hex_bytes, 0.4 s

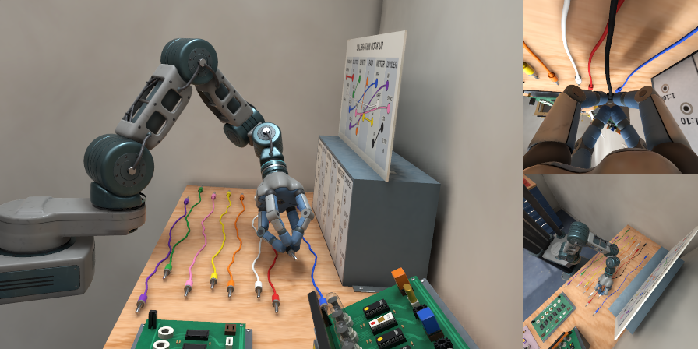R 81 368 962, 21 66 -72, 81 -53 -25, 12, tips 0 -20 156, 18 0 156, 0 11 153, -11 0 153. Base. Camera 447, 1 23 97, 100 -6 0

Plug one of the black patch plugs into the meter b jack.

8837CB70A5B0A654F2FFF8008387E67B28007D68007BD7D583C8007DA800800800
